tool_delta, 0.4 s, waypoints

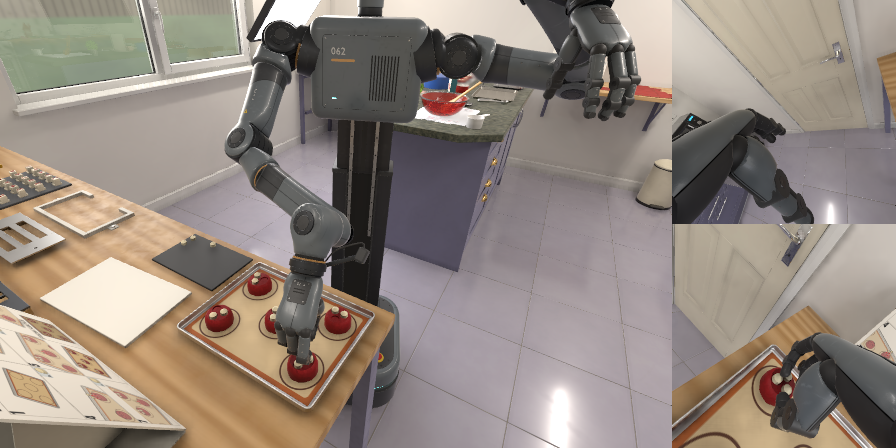R -42 527 421, 1 100 0, -30 0 -95, 10, tips 17 27 107, 26 65 109, 6 43 71, -13 40 63. L 387 127 594, -2 100 0, -11 0 99, 96, tips 17 13 122, 29 -106 123, 6 -107 125, -18 -107 121. Base. Camera 572, 1 53 85, 100 -2 0

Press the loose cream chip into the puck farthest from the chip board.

R498502522500500500500t500500500i500500500m500501503r500500503 L500500500
